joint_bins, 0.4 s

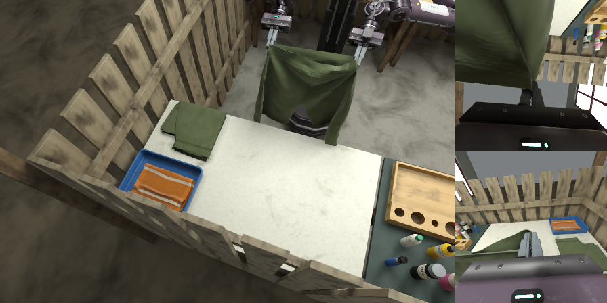R joints 29 49 -19 125 -35 -57 80, 611 -213 424, 96 4 -28, 5 -100 0, 3. L joints 61 46 -56 121 -39 -68 -77, 613 110 423, 96 -5 -28, 5 100 -1, 2. Torso joints 805. Base. Camera 1439 15 1211, -39 -24 -89, -36 93 -9

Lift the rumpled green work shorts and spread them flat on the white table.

122 119 117 121 128 117 127 0 114 129 128 122 120 131 135 0 128 128 128 128
